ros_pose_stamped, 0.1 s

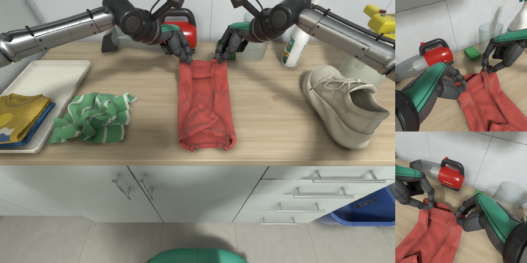R 645 -69 976, -1 45 -89, 99 11 5, 0, tips 16 42 123, 24 55 125, 6 55 124, -10 43 56, -22 42 51. L 631 31 977, -1 -45 -89, -99 11 -4, 0, tips 16 -45 122, 23 -53 124, 6 -55 124, -11 -43 56, -22 -42 51. Base. Head 0 46. Camera 131 0 1292, 60 0 -80, 0 -100 0
right_pose: {position: {x: 0.6449, y: -0.0687, z: 0.9763}, orientation: {x: -0.643, y: -0.730, z: -0.171, w: 0.155}}
right_gripper: {position: 0.0000}
right_thumb: {thumb_x: 0.0158, thumb_y: 0.0417, thumb_z: 0.1229}
right_index: {index_x: 0.0235, index_y: 0.0548, index_z: 0.1250}
right_middle: {middle_x: 0.0065, middle_y: 0.0554, middle_z: 0.1244}
right_ring: {ring_x: -0.0101, ring_y: 0.0431, ring_z: 0.0558}
right_little: {little_x: -0.0220, little_y: 0.0420, little_z: 0.0506}
left_pose: {position: {x: 0.6315, y: 0.0314, z: 0.9773}, orientation: {x: 0.647, y: -0.726, z: 0.170, w: 0.159}}
left_gripper: {position: 0.0000}
left_thumb: {thumb_x: 0.0163, thumb_y: -0.0451, thumb_z: 0.1219}
left_index: {index_x: 0.0226, index_y: -0.0527, index_z: 0.1235}
left_middle: {middle_x: 0.0057, middle_y: -0.0550, middle_z: 0.1244}
left_ring: {ring_x: -0.0106, ring_y: -0.0427, ring_z: 0.0559}
left_little: {little_x: -0.0220, little_y: -0.0417, little_z: 0.0511}
base: {forward: 0.0000, left: 0.0000, turn_left: 0.000}
head: {pan: 0.001, tilt: 0.801}

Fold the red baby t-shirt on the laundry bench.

right_pose: {position: {x: 0.6285, y: -0.0687, z: 0.9889}, orientation: {x: -0.641, y: -0.732, z: -0.179, w: 0.145}}
right_thumb: {thumb_x: 0.0158, thumb_y: 0.0458, thumb_z: 0.1217}
right_index: {index_x: 0.0230, index_y: 0.0521, index_z: 0.1241}
right_middle: {middle_x: 0.0061, middle_y: 0.0534, middle_z: 0.1232}
right_ring: {ring_x: -0.0101, ring_y: 0.0428, ring_z: 0.0559}
right_little: {little_x: -0.0215, little_y: 0.0418, little_z: 0.0508}
left_pose: {position: {x: 0.6162, y: 0.0303, z: 0.9889}, orientation: {x: 0.640, y: -0.731, z: 0.183, w: 0.150}}
left_gripper: {position: 0.0002}
left_thumb: {thumb_x: 0.0173, thumb_y: -0.0570, thumb_z: 0.1168}
left_index: {index_x: 0.0223, index_y: -0.0479, index_z: 0.1215}
left_middle: {middle_x: 0.0055, middle_y: -0.0476, middle_z: 0.1211}
left_ring: {ring_x: -0.0108, ring_y: -0.0429, ring_z: 0.0557}
left_little: {little_x: -0.0215, little_y: -0.0417, little_z: 0.0510}
